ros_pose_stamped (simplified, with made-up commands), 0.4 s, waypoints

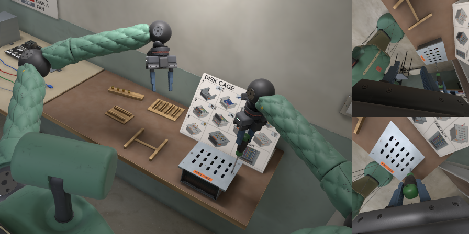R 702 -198 257, -1 0 -100, 86 -51 -1, 32. L 676 156 325, -34 -41 -85, 76 -65 0, 54. Base. Camera -243 -410 1034, 70 37 -61, 55 -82 13
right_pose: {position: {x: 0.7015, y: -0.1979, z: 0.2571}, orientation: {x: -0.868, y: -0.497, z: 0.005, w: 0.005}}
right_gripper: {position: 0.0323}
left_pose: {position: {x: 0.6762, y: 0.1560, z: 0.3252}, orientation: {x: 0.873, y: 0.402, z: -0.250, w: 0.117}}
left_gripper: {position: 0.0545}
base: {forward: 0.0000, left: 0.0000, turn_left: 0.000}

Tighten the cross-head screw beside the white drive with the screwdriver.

right_pose: {position: {x: 0.7022, y: -0.1997, z: 0.2670}, orientation: {x: -0.841, y: -0.542, z: 0.002, w: 0.000}}
right_gripper: {position: 0.0003}
left_pose: {position: {x: 0.6768, y: 0.1558, z: 0.3248}, orientation: {x: 0.873, y: 0.403, z: -0.249, w: 0.117}}
base: {forward: 0.0000, left: 0.0000, turn_left: -0.001}
